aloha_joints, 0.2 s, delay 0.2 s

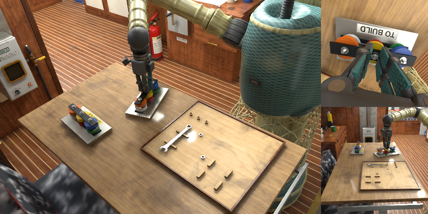R joints 134 56 58 119 -67 -85 -58, 617 -265 944, 0 0 -100, -92 -38 0, 18. Torso joints 456. Camera 1128 587 1653, -43 -63 -64, -78 62 -9
[2.334, 0.977, 1.009, 2.071, -1.177, -1.475, -1.007, 0.16, 0.456]

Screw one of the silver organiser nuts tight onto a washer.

[2.261, 0.998, 1.097, 2.070, -1.202, -1.520, -1.846, 0.16, 0.457]
